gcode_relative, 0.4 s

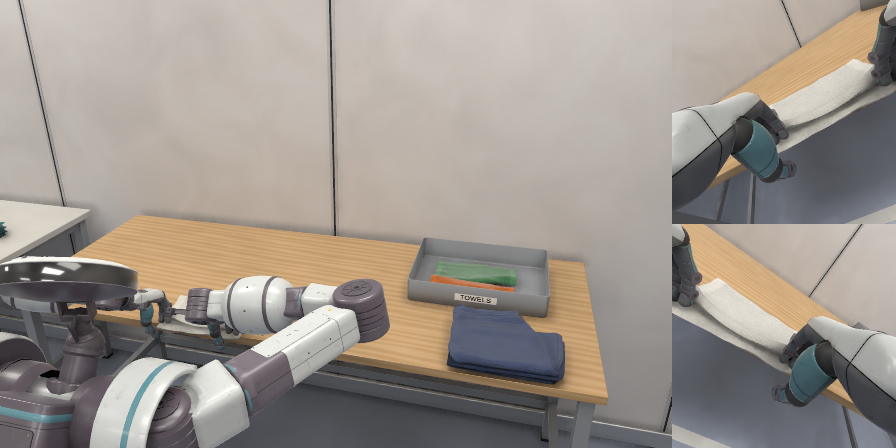R 713 -12 822, 18 3 -98, 98 -1 18, 42, tips 22 26 153, 30 89 155, 6 89 155. L 718 214 821, 19 -6 -98, -98 1 -19, 43, tips 21 -26 154, 30 -89 155, 6 -89 155. Base. Camera -588 -736 1799, 88 26 -40, 27 -96 -2

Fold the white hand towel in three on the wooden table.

T1 G91 G1 X2.5 Y0.4 Z-8.8 A-0.2 B-15.3 C0.1 S38.9
T1 M100 (thumb) 0.1 1.7 0.0
T1 M100 (index) -0.1 -1.8 -0.3
T2 G91 G1 X0.9 Y1.3 Z-7.3 A0.1 B-15.4 C0.1 S36.6
T2 M100 (thumb) 0.1 -4.9 -1.0
T2 M100 (index) 0.0 3.0 -1.0
T2 M100 (middle) -0.4 2.3 -1.2
M100 (base) -0.3 0.0 0.0
